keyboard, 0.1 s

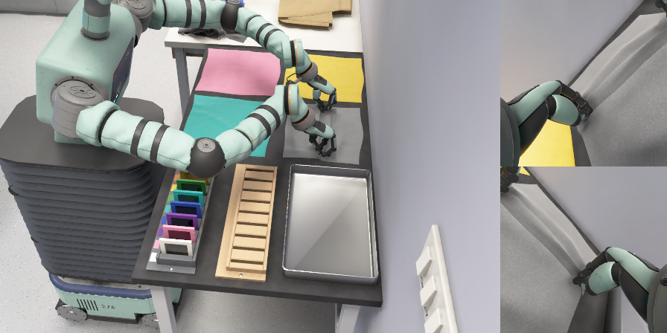R 189 962 1050, 1 100 0, 100 -1 -10, 0, tips 10 38 101, 17 33 102, 3 48 104. L 212 962 1238, 1 100 0, -99 1 10, 0, tips 11 -44 100, 18 -42 103, 3 -47 103. Base. Camera 973, 0 70 72, 100 0 0

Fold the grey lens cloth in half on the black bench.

L> middle 0 1 0
